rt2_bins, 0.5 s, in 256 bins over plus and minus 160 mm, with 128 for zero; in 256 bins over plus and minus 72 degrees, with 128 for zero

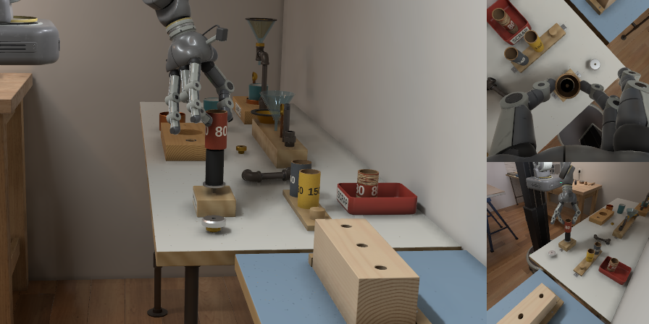R 464 -260 1027, 31 -40 -87, -80 -61 0, 41, tips 0 -34 176, 30 98 175, 0 31 178, -30 98 175. Camera 56 -1859 1330, 28 93 -24, 96 -28 3

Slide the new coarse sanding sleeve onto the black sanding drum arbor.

0 128 128 119 128 128 128 211 128 128 128 128 128 128 128 128 128 128 128 128
